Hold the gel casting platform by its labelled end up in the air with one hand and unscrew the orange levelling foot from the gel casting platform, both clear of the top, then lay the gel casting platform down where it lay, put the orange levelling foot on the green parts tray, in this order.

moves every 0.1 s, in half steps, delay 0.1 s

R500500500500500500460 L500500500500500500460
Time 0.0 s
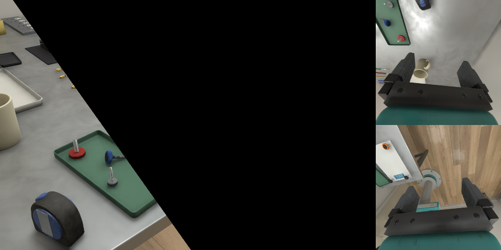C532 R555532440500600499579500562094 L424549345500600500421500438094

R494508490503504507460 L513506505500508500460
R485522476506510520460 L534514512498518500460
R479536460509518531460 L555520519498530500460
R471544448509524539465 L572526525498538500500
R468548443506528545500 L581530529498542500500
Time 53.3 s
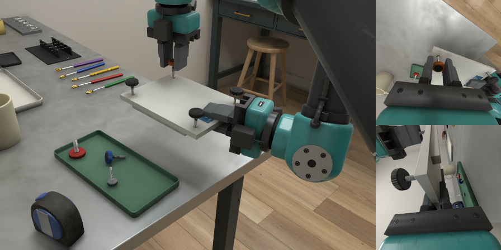C532 R512575380412500547500600501010 L495567416501600500596499473024

L500500500500468500500
hold
hold
R496506509497504497500 L500490502507500496500
R494518519493508494500 L501478502516498492500
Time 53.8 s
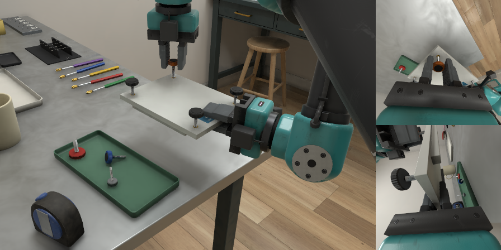C532 R511576381412502548501600499010 L495566416502600502598498481024

R492526525490510491500 L500468500524496487500
R494532525487512487500 L501466494528496486500
R494532517485510486500 L500472482528496484500
R498532510485504486500 L499484469527494482500
R499526506488502489500 L495498458525490481500
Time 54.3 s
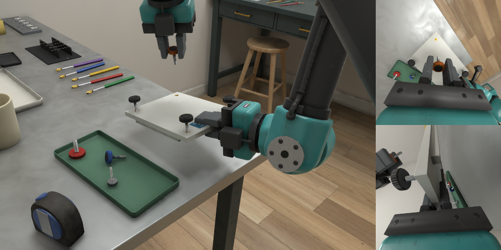C532 R510585386418521553514598484010 L495559413515595527598489484024

R499518504494502492500 L493508449525486481500
R500510502 L494516447524482483500
R500508502497500497518 L494518447524480485500
R500506500490500491500 L491520449523478489500
R500504500485500486532 L490522448520476492500
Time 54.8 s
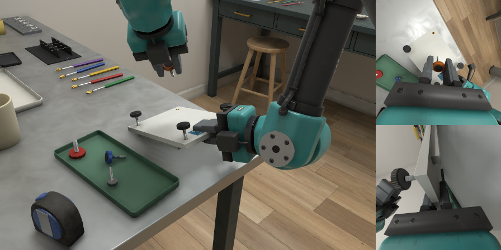C532 R510589387421532551522594475023 L493563397520582553597476499024

R500510502478500480500 L490524446520474494500
R500514502474500478522 L490524448519472498500
R500516502474500478500 L488526448516470502500
R500516500476500478500 L490524448514470503500
R505510495487500487500 L492522455509476504500
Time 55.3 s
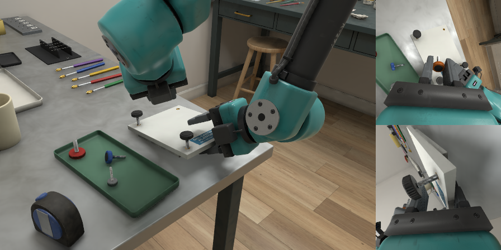C532 R510593387429557542539581456050 L490570383504572569594475521024

R509502490 L492518463505480505500
R511500486 L491520467504480507500
R514498483 L490520465504478509500
R520500478498500500500 L488526454503474513500
R523500472 L488528448502472517500
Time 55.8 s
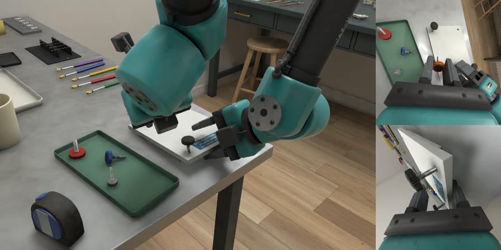C532 R514593382429558541539580455050 L487576372481568571590482541024

R525500473 L487530450500472518500
R525496471 L488528454498472518500
R525488471 L491526459496476518500
R533474475 L492522465494480515500
R541462483 L493518476495486513500
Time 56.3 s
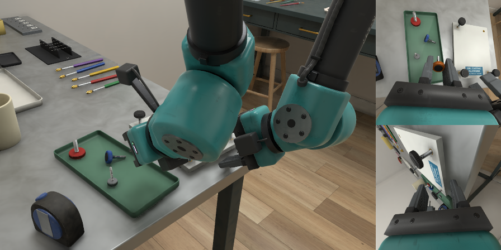C532 R521590375430558541539580455050 L485582361458565563581496559024

R547454492 L497510485496492507500
R546452505 L499504494499496504500
R541456510
R529470507
R516482504
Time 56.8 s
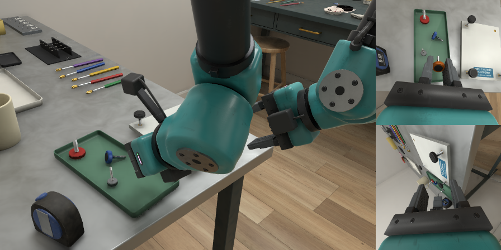C532 R532578375430558541539580455050 L484583359452564560578500562024

hold
hold
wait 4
R500502500
hold
hold
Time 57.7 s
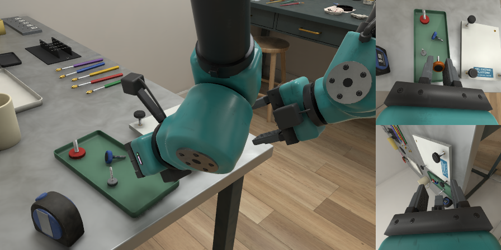C532 R533578376430558541539580455050 L484583359452564560579500562024

L500504500
L500530500
L500556500
L502554500
L502536500
